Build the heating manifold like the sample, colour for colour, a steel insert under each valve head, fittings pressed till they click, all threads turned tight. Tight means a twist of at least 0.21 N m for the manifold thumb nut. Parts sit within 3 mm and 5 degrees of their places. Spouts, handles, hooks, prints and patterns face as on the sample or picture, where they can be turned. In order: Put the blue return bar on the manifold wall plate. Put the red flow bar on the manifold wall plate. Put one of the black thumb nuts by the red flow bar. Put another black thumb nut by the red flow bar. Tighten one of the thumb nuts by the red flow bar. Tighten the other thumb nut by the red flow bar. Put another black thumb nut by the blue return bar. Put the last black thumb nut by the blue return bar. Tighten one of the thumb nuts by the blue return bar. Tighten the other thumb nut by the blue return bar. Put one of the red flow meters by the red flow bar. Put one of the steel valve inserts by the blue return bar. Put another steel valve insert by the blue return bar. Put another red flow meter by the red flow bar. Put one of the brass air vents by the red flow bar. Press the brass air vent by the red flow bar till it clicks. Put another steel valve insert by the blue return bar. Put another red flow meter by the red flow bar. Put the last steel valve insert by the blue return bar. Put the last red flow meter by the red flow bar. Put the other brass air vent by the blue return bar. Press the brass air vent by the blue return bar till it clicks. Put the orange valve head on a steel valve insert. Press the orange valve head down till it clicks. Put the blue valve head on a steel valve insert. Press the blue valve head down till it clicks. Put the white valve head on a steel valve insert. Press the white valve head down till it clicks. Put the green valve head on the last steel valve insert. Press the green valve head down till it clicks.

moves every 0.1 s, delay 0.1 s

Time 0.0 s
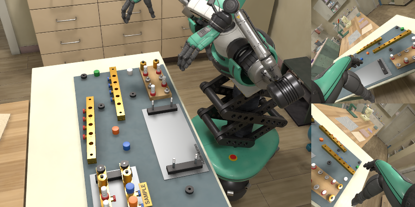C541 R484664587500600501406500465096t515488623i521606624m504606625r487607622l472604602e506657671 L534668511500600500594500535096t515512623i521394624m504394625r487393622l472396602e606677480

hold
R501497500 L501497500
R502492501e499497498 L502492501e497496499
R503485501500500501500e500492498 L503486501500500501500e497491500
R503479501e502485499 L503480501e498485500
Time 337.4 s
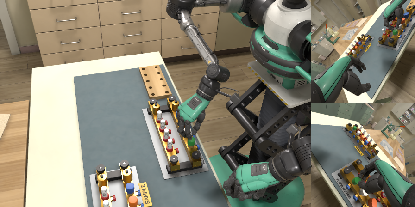C541 R529704460500600500419500442010t515534624i524559626m506560626r490540566l478539560e521630554 L558692389500600500598500480042t515482624i524425626m506425625r491460566l479461560e662639402

R477493549t500485500i500516500m500515500e493489552
R475493553t500482500i500518500m500517500
R475492554t500482500i500518500m500518500
R476493555t500481500i500517500m500518500e506494560
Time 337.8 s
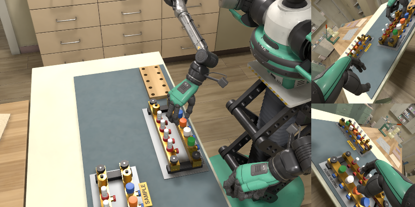C541 R520700479500600500418500442045t515517625i524577626m506577626r490540566l478539560e520627577 L558691389500600500598500480042t515482624i524425626m506425625r491460566l479461560e662638402

R475493554t500486500i500513500m500514500
R475492554
R475493554
R475493554e525501556
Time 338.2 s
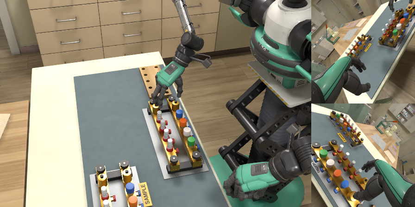C541 R510697501500600500419500442077t515501625i524593626m506593626r490540566l478539560e526626601 L558692389500600501598500480042t515482624i524425626m506425625r491460566l479461560e662638402

R475493554e529503553
R475492554e531505548
R475492554
R475492554
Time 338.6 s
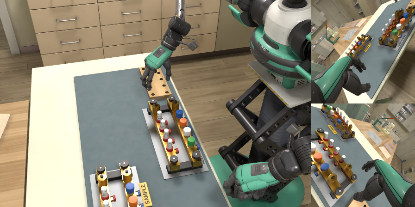C541 R500694523500600499419500442078t515500625i524593626m506593626r490540566l478539560e539628621 L558692389500600501598500480042t515482624i524425626m506425625r491460566l479461560e662638402

R475493554501500499500
R475493554
R475493554
R476493553
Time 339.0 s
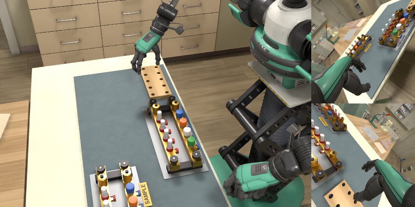C541 R491692542501600500418500442078t515500625i524593626m506593626r490540566l478539560e549633631 L558691389500600500598500480042t515482624i524425626m506425625r491460566l479461560e662638402

R478494549
R480495543
R485497532
R490499521
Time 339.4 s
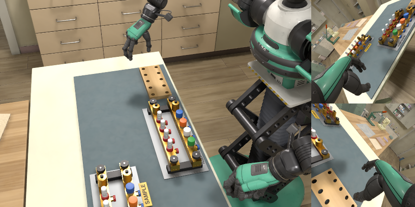C541 R481689563500600500418500442078t515500625i524593626m506593626r490540566l478539560e560638638 L558691389500600500598500480042t515482624i524425626m506425625r491460566l479461560e662638402

R495500510
hold
hold
hold
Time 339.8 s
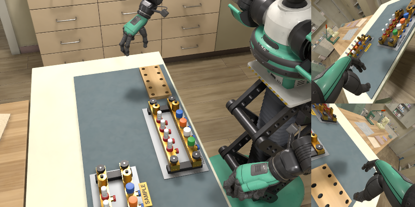C541 R479689567500600500418500442078t515500625i524593626m506594626r490540566l478539560e561638638 L558692389500600500598500480042t515482624i524425626m506425625r491460566l479461560e662638402

hold
hold
hold
hold
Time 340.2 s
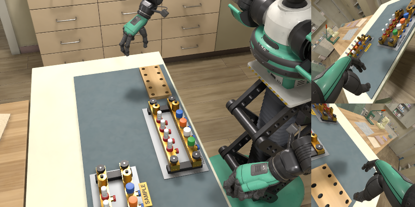C541 R479689567500600500418500442078t515500625i524593626m506594626r490540566l478539560e561638638 L558692389500600500598500480042t515482624i524425626m506425625r491460566l479461560e662638402

hold
hold
hold
hold
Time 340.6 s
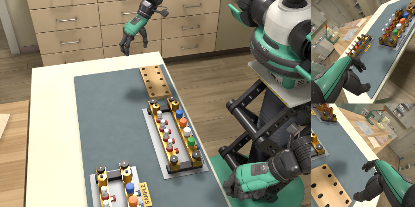C541 R479689567500600500418500442078t515500625i524593626m506594626r490540566l478539560e561638638 L558692389500600500598500480042t515482624i524425626m506425625r491460566l479461560e662638402

done
